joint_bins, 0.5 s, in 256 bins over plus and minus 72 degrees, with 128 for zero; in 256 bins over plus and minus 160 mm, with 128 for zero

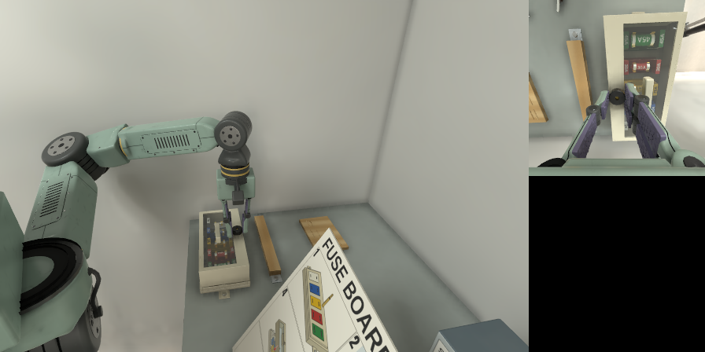R joints -80 106 69 118 66 100 74, 598 119 89, 0 0 -100, -89 45 0, 25. Torso joints 581. Base. Camera 317 -375 524, 52 72 -46, 81 -58 2

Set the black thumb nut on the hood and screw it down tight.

129 126 127 128 129 130 231 0 128 128 128 128
